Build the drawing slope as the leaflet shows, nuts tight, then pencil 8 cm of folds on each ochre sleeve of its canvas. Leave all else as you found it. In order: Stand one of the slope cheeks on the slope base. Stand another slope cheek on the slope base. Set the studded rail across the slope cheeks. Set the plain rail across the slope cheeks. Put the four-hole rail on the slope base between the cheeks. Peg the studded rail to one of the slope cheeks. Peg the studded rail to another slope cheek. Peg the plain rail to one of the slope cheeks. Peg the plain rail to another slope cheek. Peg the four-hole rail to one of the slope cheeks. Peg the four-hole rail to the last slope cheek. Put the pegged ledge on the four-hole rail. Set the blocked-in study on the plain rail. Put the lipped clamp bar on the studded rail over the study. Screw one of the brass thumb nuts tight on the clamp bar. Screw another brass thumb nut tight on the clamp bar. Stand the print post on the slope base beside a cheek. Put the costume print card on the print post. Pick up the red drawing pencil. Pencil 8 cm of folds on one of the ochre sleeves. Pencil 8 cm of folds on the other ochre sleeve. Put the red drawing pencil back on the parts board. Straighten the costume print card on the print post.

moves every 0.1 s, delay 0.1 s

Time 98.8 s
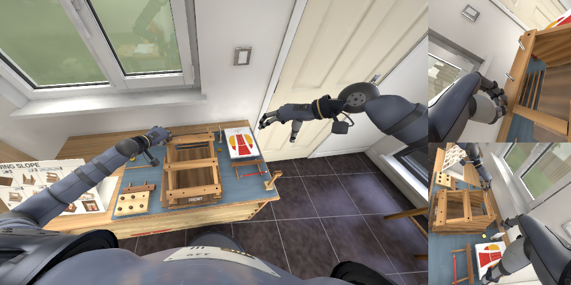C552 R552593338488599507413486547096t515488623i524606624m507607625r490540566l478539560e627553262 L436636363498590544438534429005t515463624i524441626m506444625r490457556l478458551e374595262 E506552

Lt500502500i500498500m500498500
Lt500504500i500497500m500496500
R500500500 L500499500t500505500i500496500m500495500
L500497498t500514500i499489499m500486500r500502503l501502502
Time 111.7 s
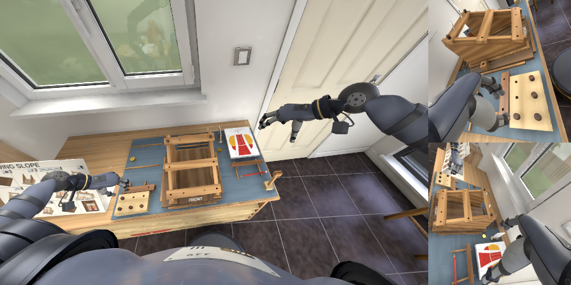C552 R552593337488599507413486547096t515488623i524606624m507607625r490540566l478539560e627553262 L384664308502600496414499449035t515479624i524428626m507428625r491460566l479461560e366584230 E506552

hold
L500500500
hold
L501501500t500496500i500505500m500504500
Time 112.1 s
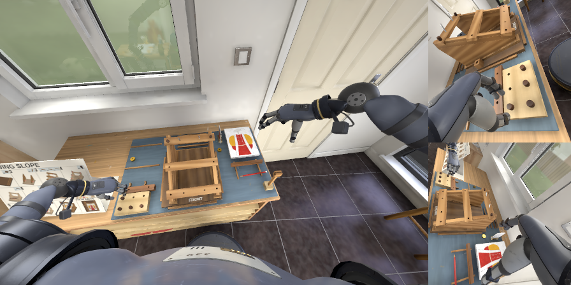C552 R552593337488599507413486547096t515488623i524606624m507607625r490540566l478539560e627553262 L381668306500600500411500454035t515479624i524428626m507428625r491460566l479461560e368586228 E506552

L501512500i500506500m500505500
L501522500t500496500i500506500m500505500
L500520500t500496500i500506500m500505500
L500513500i500506500m500505500
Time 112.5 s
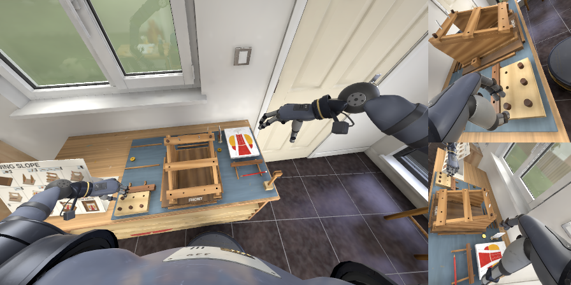C552 R552593337488599507413486547096t515488623i524606624m507607625r490540566l478539560e627553262 L381675306500600500411500454025t515474624i524434626m507433625r491460566l479461560e370591230 E506552

Lt500497500i500506500m500505500
L500501500t500496500i500506500m500505500
Lt500496500i500506500m500505500
Lt500496500i500506500m500505500
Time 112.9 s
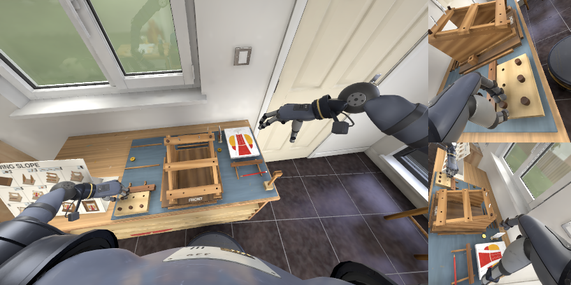C552 R552593337488599507413486547096t515488623i524606624m507607625r490540566l478539560e627553262 L381677306500600500411500454014t515470624i524442626m507439625r491460566l479461560e371592231 E506552

Lt500496500i500507500m500505500
Lt500496500m500505500
Lt500499500i499503499m500501500
Lt501495498i498504498m499502498r500500499l500500499
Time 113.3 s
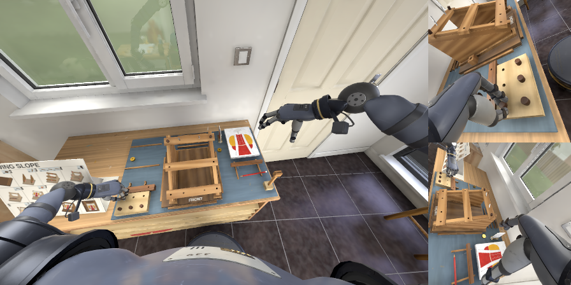C552 R552593337488599507413486547096t515488623i524606624m507607625r490540566l478539560e627553262 L381677306500600500411500454007t515468625i525446627m507444626r491460566l479461560e370592230 E506552

L499497500t501490497i498505497m499504497r500500497l500500497e497495500
L499492500t501488496i498506497m499505497
L500482500r500500497l501500497
L503474500i498507498m500505498r500500497l501499497
